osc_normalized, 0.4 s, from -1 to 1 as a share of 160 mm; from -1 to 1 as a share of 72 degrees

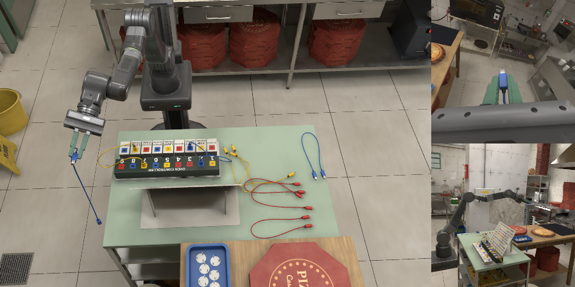R 835 -175 591, 91 -23 -35, -7 -91 42, 14. Base. Camera 1491 225 1536, -58 1 -81, 3 100 -1

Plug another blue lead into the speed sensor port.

[0.000, 0.000, 0.000, 0.000, 0.000, 0.000, 1.00, 0.000, 0.000, 0.000]
